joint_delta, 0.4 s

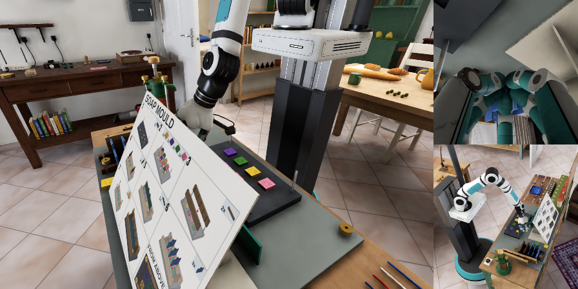R joints -26 49 107 -66 25 97, 593 151 108, 35 -26 -90, 91 -12 39, 11, tips 0 -14 147, 13 -4 147, 8 11 147, -8 11 147, -13 -4 147. Torso joints 781. Base. Camera 782 674 441, -43 -74 -52, -86 50 0

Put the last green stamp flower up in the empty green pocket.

R533616367306579527501t500500500i500500500m500501500r500500500l499500500 B500500500
